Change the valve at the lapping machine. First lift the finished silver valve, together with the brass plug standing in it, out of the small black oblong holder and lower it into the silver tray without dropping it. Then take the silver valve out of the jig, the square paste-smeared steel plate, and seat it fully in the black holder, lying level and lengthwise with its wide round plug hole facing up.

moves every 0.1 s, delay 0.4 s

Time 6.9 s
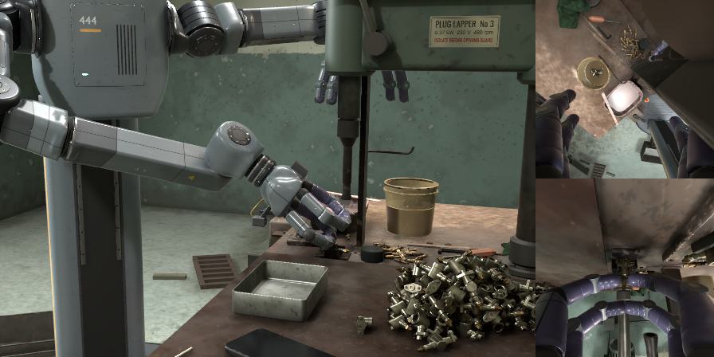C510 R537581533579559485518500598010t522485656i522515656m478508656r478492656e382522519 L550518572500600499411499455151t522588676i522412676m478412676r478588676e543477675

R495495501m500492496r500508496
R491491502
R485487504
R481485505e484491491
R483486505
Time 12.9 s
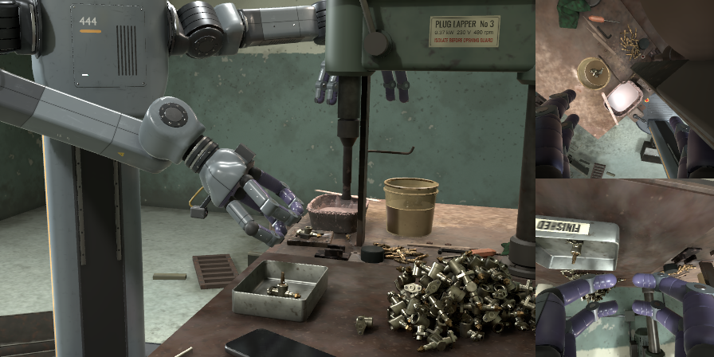C510 R513569502578561487516500599021t522480656i522520656m478520656r478480656e357500507 L550518572500600500411499455151t522588676i522412676m478412676r478588676e543477675

R505501553
R505502552500498502500
R505501550500498502500e523504504
R504501542500498502500e520504504
R502501530e514505504
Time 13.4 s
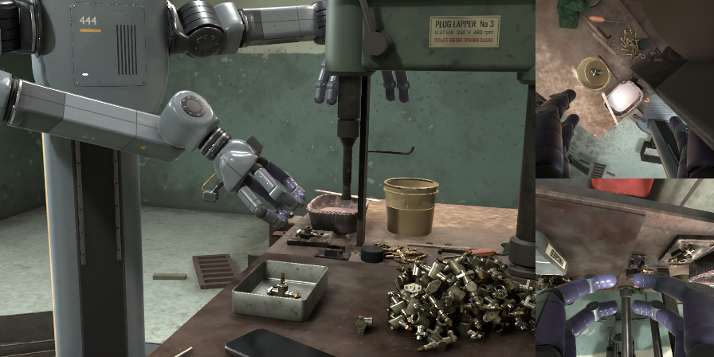C510 R515570531576564491512500599021t522480656i522520656m478520656r478480656e363506509 L550518572500600500411499455151t522588676i522412676m478412676r478588676e543477675

R501500517
hold
hold
R500500499
hold
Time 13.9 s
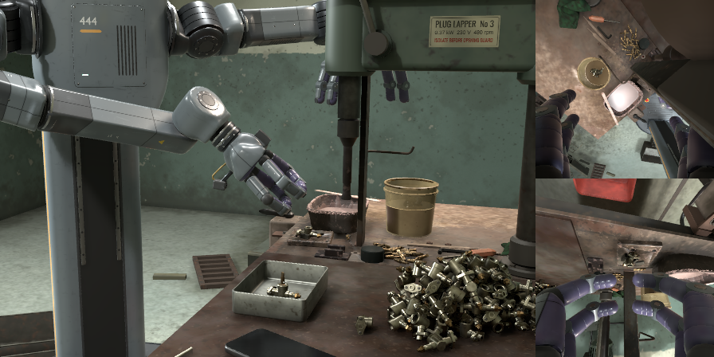C510 R517570555574567493509500600021t522480656i522520656m478520656r478480656e373510511 L550519572500600500411499455151t522588676i522412676m478412676r478588676e543477675

R504503500
R510509499
R516515498
R520518498
R518517499
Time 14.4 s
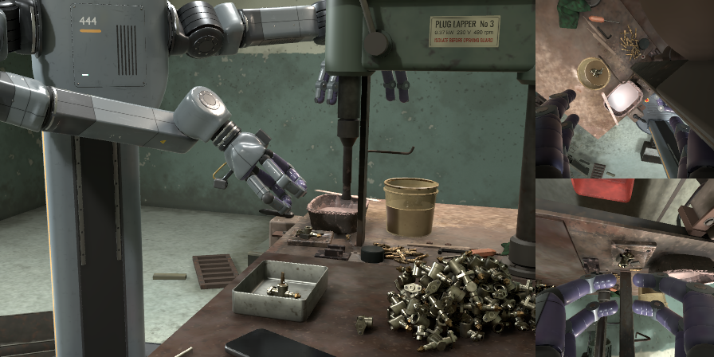C510 R517570557574567493509500600021t522480656i522520656m478520656r478480656e374511512 L550518572500600499411499455151t522588676i522412676m478412676r478588676e543477675

R513512500
R507506499500500500500
hold
hold
hold
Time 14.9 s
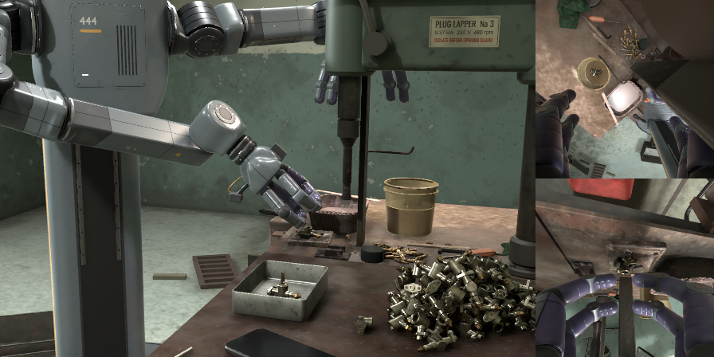C510 R526578556574567493509500600021t522480656i522520656m478520656r478480656e381515515 L550519572500600500411499455151t522588676i522412676m478412676r478588676e543477675

hold
Rt500506500i500495500m500494500r500506500
hold
Ri500495500
Rt500504500i500495500m500494500r500506500
Ri500495500m500494500r500506500
Rt500500499i500498500
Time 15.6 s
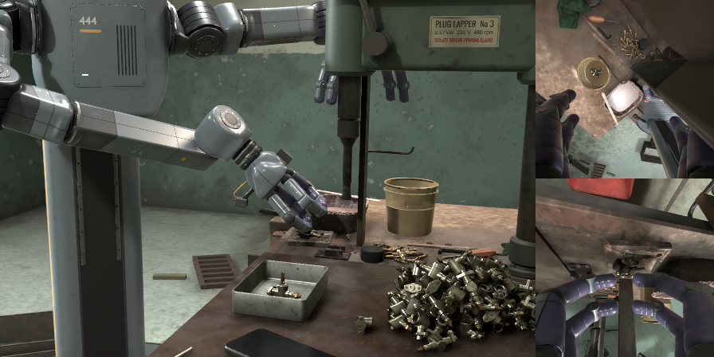C510 R528580556574567493509500600019t522481656i522520656m478519656r478481656e382515516 L550518572500600499411499455151t522588676i522412676m478412676r478588676e543477675

Rt500498499i500500499m500494499r500506499
Rt500502498i500497498m500498498r500502498
Rt500504498i500494497m500496497r500504497
Rt500507497i500491496m500494495r500506495
R500496500
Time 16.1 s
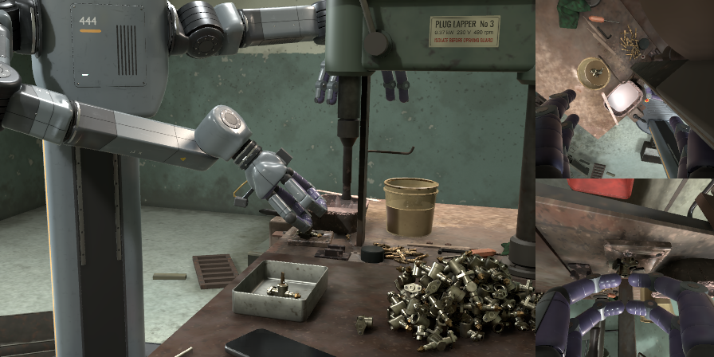C510 R528580556574567493509500600009t522486657i522514657m478510656r478490656e382515516 L550518572500600499411499455151t522588676i522412676m478412676r478588676e543477675

R500489500m500494497r500506497
R499486494500497500500
R498488484500492500500
R497493473500488500500
R496497466500484500500
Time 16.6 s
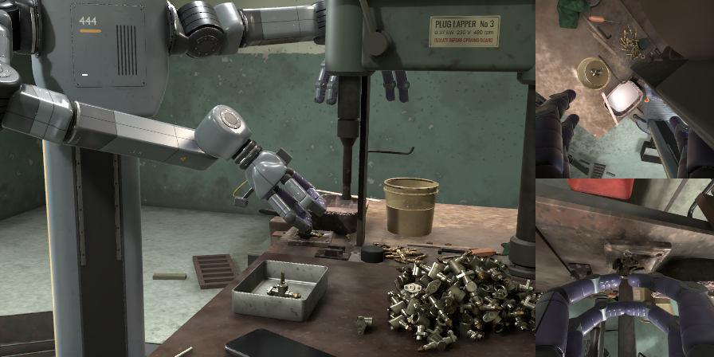C510 R528579556574567493509500600009t522486657i522514656m478508654r478493654e382515516 L550518572500600499411499455151t522588676i522412676m478412676r478588676e543477675

R500500465501484501500
R509502469501487501500
R515504476500491500500
R516504486
R511503494
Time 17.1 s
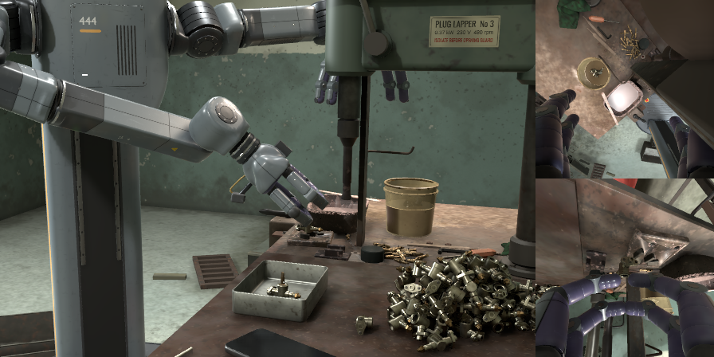C510 R527575546574567506492500600008t522486657i522514656m478507655r478493655e378503511 L550518572500600499411499455151t522588676i522412676m478412676r478588676e543477675

R504501498
hold
hold
hold
R502502502500504500500
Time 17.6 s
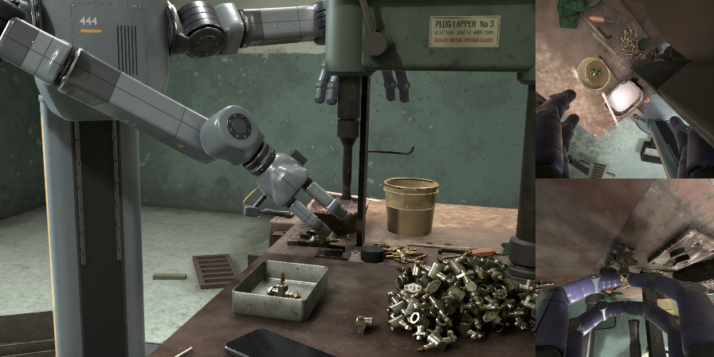C510 R533576536573567517478500598008t522486657i522514656m478507655r478493655e387487512 L550519572500600500411499455151t522588676i522412676m478412676r478588676e543477675

R504503501500507500500
R507506498500506500500
R510507496500504499500
R509509498
R506508498
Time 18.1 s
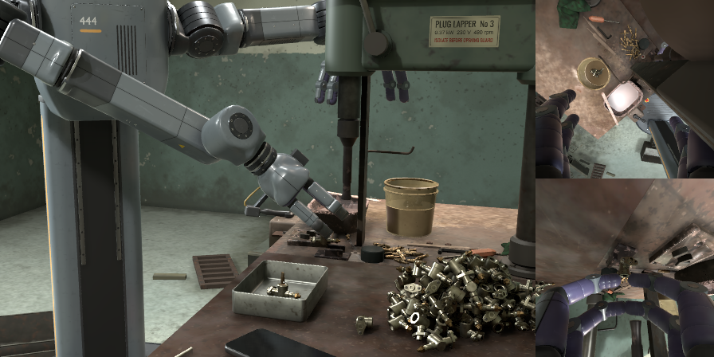C510 R534577536573567515480500598008t522486657i522514656m478507655r478493655e387490512 L550518572500600499411499455151t522588676i522412676m478412676r478588676e543477675

hold
hold
hold
hold
Rt500505497i500493496m500496498r500504498
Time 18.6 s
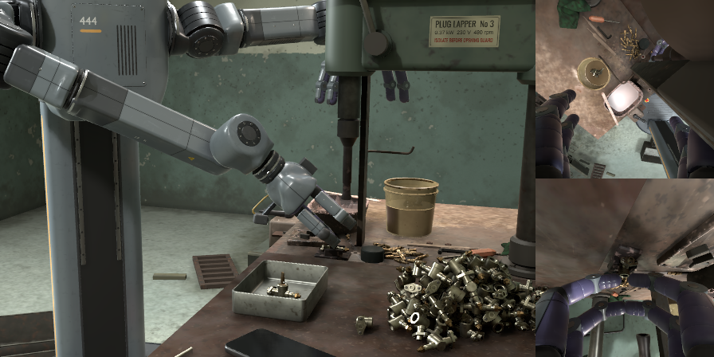C510 R538581535574567510487500599008t522486657i522514656m478507655r478493655e389498513 L550519572500600499411499455151t522588676i522412676m478412676r478588676e543477675

Rt500502499i500497499m500498499r500502499
Rt500499500i500501500m500501500r500499500
Rt500498500i500502500m500502500r500498500
Rt500496500i500504500m500503500r500497500
Rt500495500i500505500m500505500r500495500
R500500500t500491500i500510500m500513501r500487501
Rt500494500i500507500m500512501r500488501
Rt500496499
Ri500501499m500504500r500495500
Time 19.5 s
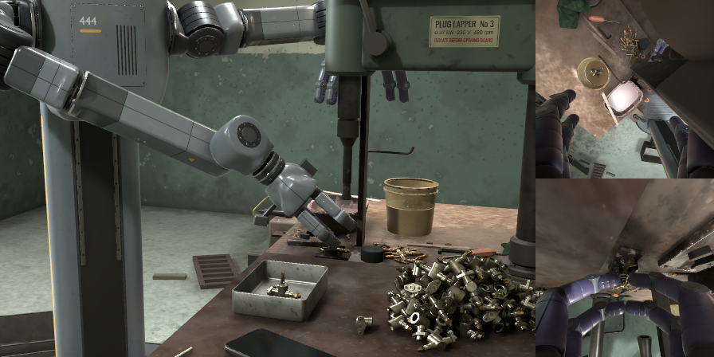C510 R538581535574567510487500599012t522484657i522516657m478510655r478491655e389498513 L550518572500600499411499455151t522588676i522412676m478412676r478588676e543477675

Rm500502500r500498500
hold
R499499500
R492493500
R484485498
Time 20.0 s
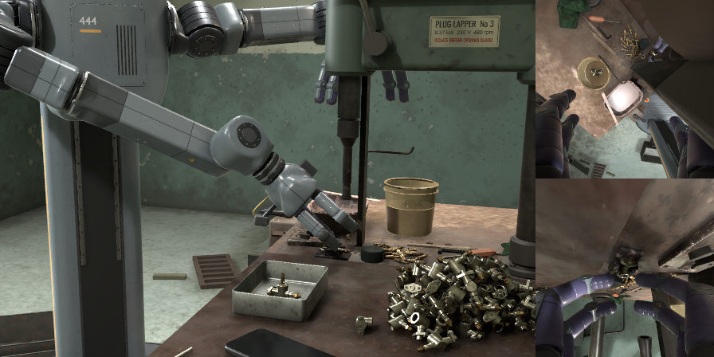C510 R538581535574567510487500599028t522476656i522524656m478522656r478477656e389498513 L550518572500600499411499455151t522588676i522412676m478412676r478588676e543477675

R473477496
R465472495
R462471495
R465473496
R473480497500500501500
R482487498
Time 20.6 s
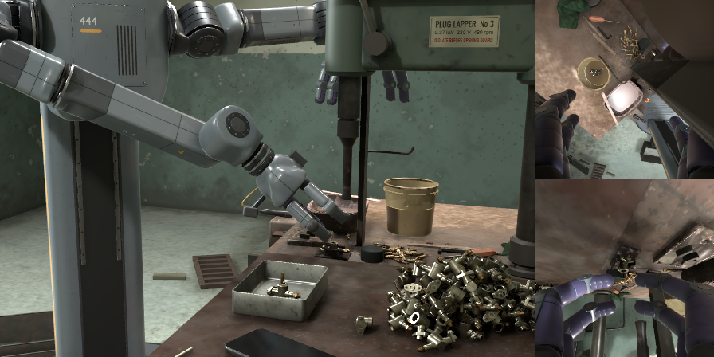C510 R531575534574566510487500599028t522476656i522524656m478523656r478477656e382495510 L550519572499600499411499455151t522588676i522412676m478412676r478588676e543477675

R492494499
hold
R500500500
hold
hold
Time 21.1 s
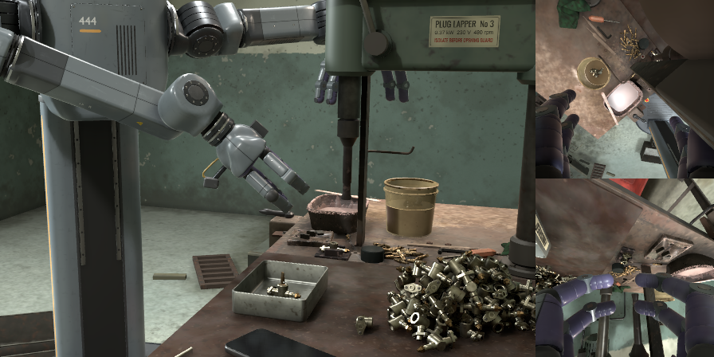C510 R515563532574567509487500599028t522476656i522524656m478523656r478477656e365485506 L550518572500600499411499455151t522588676i522412676m478412676r478588676e543477675

hold
hold
hold
hold
hold
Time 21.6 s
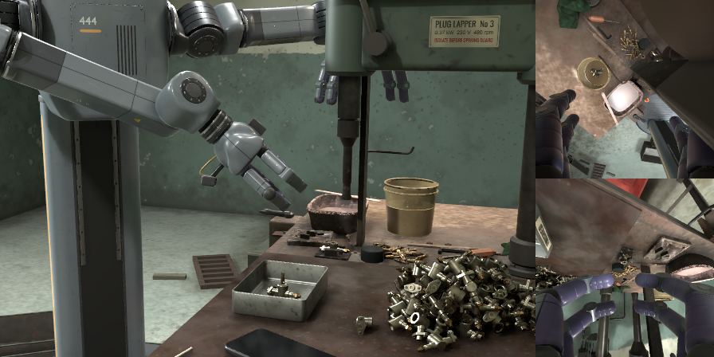C510 R514562532574567510487500599028t522476656i522524656m478523656r478477656e364484506 L550518572500600499411499455151t522588676i522412676m478412676r478588676e543477675

hold
hold
hold
hold
hold
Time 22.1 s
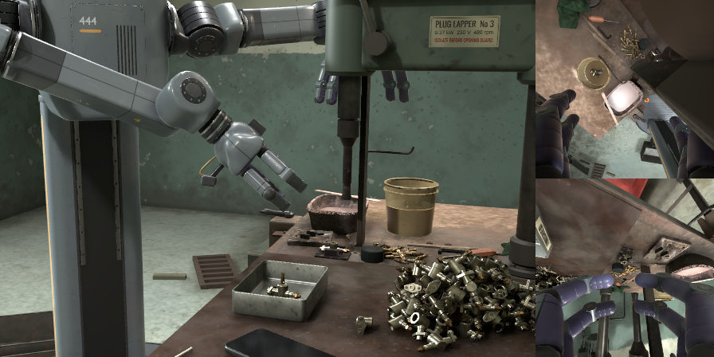C510 R514562532574567510487500599028t522476656i522524656m478523656r478477656e364484506 L550518572500600499411499455151t522588676i522412676m478412676r478588676e543477675

done
